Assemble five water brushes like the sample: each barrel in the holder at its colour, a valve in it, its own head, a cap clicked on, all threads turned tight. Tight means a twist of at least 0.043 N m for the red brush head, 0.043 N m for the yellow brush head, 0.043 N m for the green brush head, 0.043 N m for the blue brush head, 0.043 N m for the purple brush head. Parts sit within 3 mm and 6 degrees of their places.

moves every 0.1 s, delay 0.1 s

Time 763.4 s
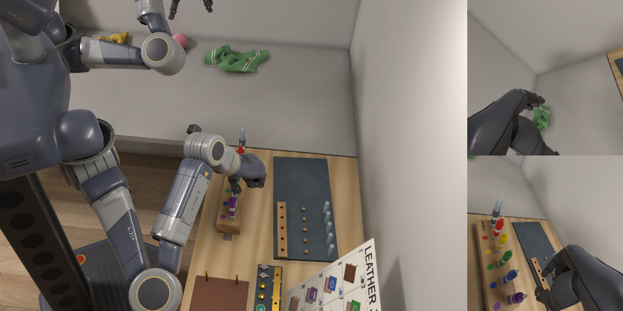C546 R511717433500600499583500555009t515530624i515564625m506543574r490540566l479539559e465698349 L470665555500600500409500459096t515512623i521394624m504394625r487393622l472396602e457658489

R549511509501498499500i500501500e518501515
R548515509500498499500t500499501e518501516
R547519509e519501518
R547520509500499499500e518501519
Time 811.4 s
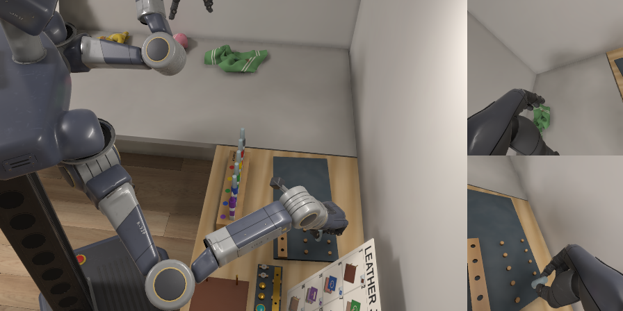C546 R554736412500600500581500559001t515535624i516558625m507544563r490541557l478542551e470697353 L470665555500600500409500459096t515512623i521394624m504394625r487393622l472396602e457658489

R458474517r499502499
R457475516500501501500
R457476516500501500500
R456477516500501500500
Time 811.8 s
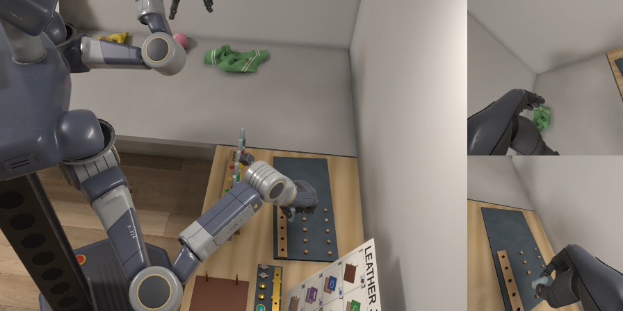C546 R537725420500600500582500557001t515535624i516558625m507545563r490543555l478542551e465695348 L470665555500600500409500459096t515512623i521394624m504394625r487393622l472396602e457658489

R456478516500501501500e498488494
R455479516500502501500e501487496
R454482516
R456485514500501500500
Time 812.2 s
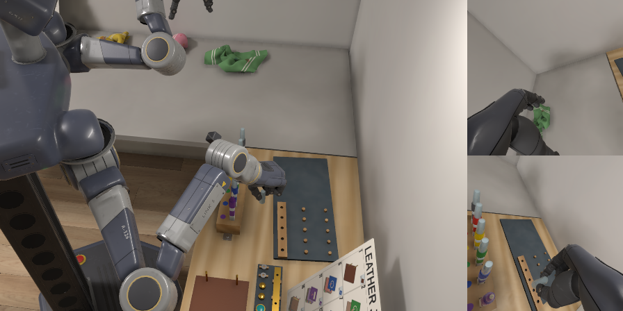C546 R518716426500600500583500555001t515535624i516558625m507545563r490543555l478542551e463691345 L470665555500600500409500459096t515512623i521394624m504394625r487393622l472396602e458658489

R464490510
R475495507
R487498504
hold
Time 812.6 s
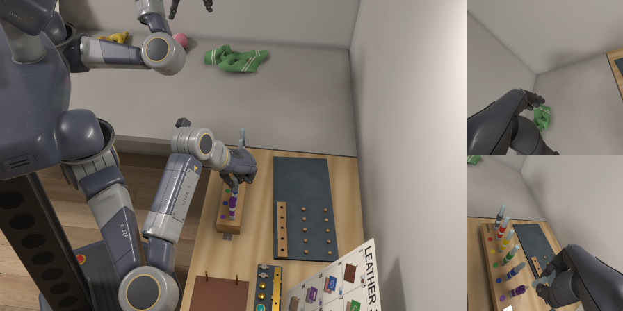C546 R502711431501600500584499554001t515535624i516558625m507545563r490543555l478542551e464689345 L470665555500600500409500459096t515512623i521394624m504394625r487393622l472396602e457658489

hold
R499499500
R498500500
R497505500t502510497i502490497
